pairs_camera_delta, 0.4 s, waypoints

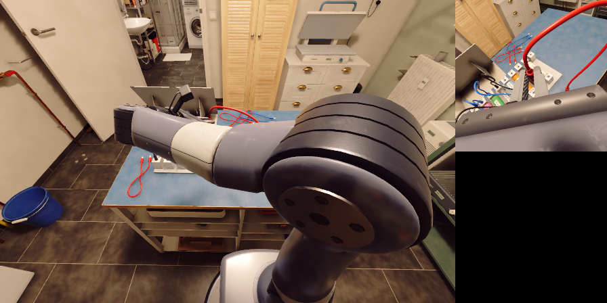R -59 -88 524, 53 -16 83, 79 46 -41, 12. Base. Camera 692, 0 -68 -74

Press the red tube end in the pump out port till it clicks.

position x=+0 y=+0 z=+0 grip=-12 | base forward=+0 left=+0 turn_left=+0.0
